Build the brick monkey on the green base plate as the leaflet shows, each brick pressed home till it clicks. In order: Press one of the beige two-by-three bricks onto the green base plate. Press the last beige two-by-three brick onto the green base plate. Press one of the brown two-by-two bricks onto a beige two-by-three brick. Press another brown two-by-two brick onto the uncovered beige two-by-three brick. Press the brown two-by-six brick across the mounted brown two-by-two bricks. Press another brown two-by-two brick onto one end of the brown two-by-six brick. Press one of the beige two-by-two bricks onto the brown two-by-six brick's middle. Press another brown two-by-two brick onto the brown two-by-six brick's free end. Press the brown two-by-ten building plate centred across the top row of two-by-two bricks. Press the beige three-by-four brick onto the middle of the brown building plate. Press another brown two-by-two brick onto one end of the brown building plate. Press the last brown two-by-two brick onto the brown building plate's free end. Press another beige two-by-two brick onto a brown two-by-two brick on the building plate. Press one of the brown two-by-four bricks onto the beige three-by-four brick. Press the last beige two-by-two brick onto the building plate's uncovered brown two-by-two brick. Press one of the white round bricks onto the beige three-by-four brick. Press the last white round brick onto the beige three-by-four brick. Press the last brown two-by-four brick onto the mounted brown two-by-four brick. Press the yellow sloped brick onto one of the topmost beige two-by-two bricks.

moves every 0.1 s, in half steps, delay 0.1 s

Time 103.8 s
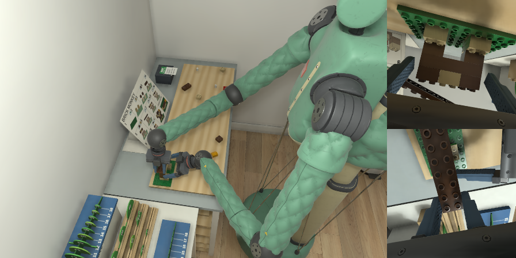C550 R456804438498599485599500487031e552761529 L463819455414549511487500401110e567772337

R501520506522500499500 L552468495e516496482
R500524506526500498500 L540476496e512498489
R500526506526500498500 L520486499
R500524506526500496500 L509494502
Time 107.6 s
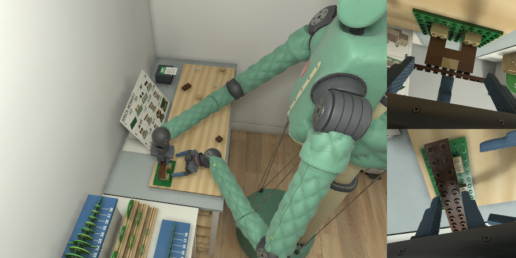C550 R458811455496600500599504486032e555760540 L472814454414549511487500401110e570772334

R503498503
R501502504
R501502504
R502502501
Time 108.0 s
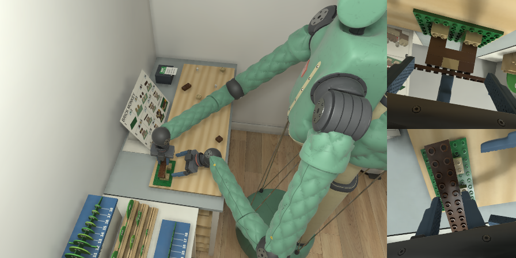C550 R458812456496600500599504486032e555760540 L472814454414549511487500401110e570772334

R502500501500500500468
hold
hold
hold
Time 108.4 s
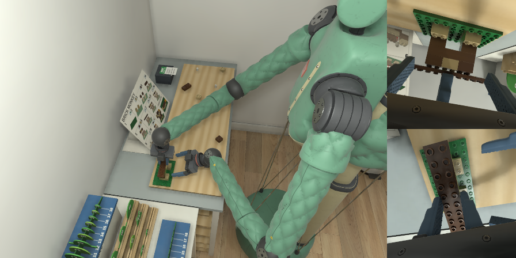C550 R458812456496600501599504486028e555761540 L472814454414549511487500401110e570772334

hold
R502498501
R502502501
R502510501
R502520501
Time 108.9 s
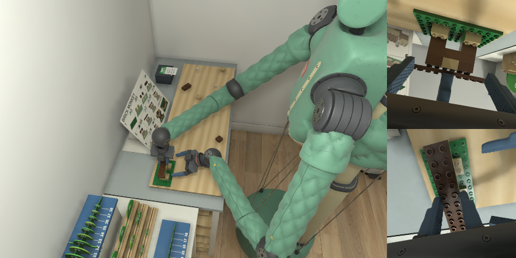C550 R458812456496600501599504486028e555761540 L472814454414549511487500401110e570772334

R500526502500500498500
R502530501499500496500
R502532501498500492500
R502532501498500492500
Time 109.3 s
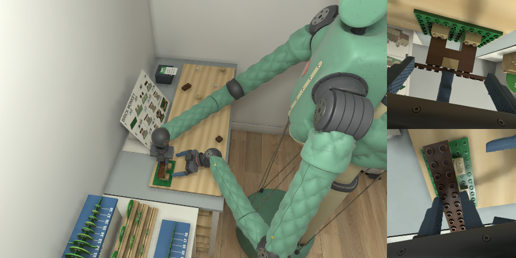C550 R457814456496600500599504486028e554760538 L472814454414549511487500401110e570771334

hold
hold
R502520501
R502512501
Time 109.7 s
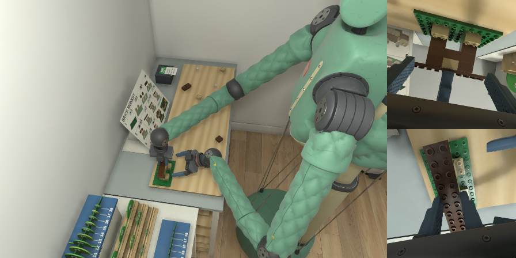C550 R457814456498600500599502486028e554760538 L472814454414549511487500401110e570772334

R502504501
R504498501500500498510
R504498501500500498506
hold
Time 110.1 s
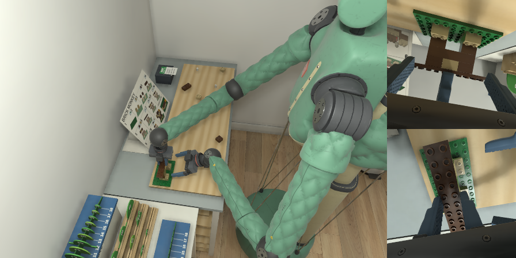C550 R457814456499600500599501486028e553760538 L471814454414549511487500401110e570772334

hold
hold
R502494501
R502492501
